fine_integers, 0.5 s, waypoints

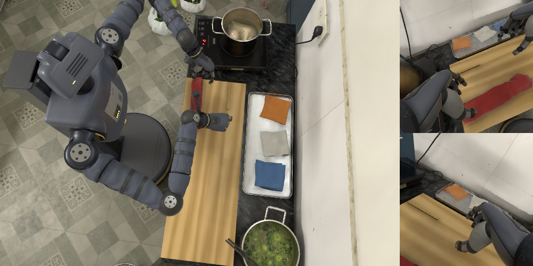R 536 33 860, 11 26 -96, 99 5 12, 41, tips 15 8 125, 15 85 126, 6 44 74, -10 40 66, -21 39 60. L 439 228 847, -13 -34 -93, -99 1 13, 39, tips 15 -10 124, 15 -84 125, 6 -44 74, -10 -40 66, -21 -39 60. Base. Camera 473 -404 2007, -2 31 -95, 100 9 1
53573,3314,86049,-20553,-22025,-4066,4125,1524,804,12459,1461,8493,12551,646,4365,7414,-974,4002,6625,-2143,3873,5972,43944,22759,84722,19851,-19679,2075,3943,1461,-956,12420,1524,-8408,12513,635,-4389,7387,-1015,-4026,6625,-2122,-3879,5974,0,0,0

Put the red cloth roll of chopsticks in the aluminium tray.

42460,7301,81810,-19942,-21096,-3181,4132,1520,778,12450,1457,8487,12553,642,4366,7350,-978,4032,6615,-2143,3910,5909,43944,22756,84726,19852,-19681,2077,3930,1471,-1021,12418,1479,-8365,12520,629,-4369,7427,-1019,-4033,6617,-2090,-3871,5982,0,-1,-3
